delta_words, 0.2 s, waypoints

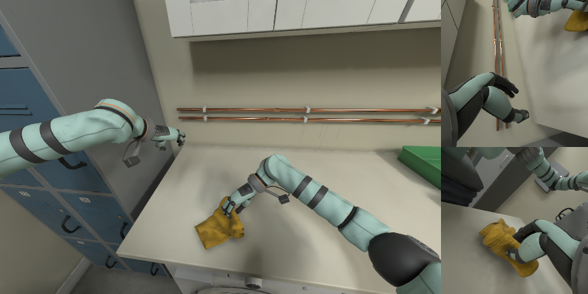R 22 445 282, -29 95 -11, -90 -31 -33, 8, tips 12 32 103, 18 51 105, 4 52 106. L -173 256 414, -21 81 54, -88 8 -46, 39, tips 12 -13 105, 18 -65 105, 3 -65 106. Base. Head 15 24. Camera 481, -2 54 84, 100 4 0

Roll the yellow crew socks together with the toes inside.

R right 6 up 5 away 2 tipaway 2 ccw 1 tipright 6 close 8t506533481i499477489m500487494 L right 0 open 1t500500500i500501500m500500500 B500500500 E500500
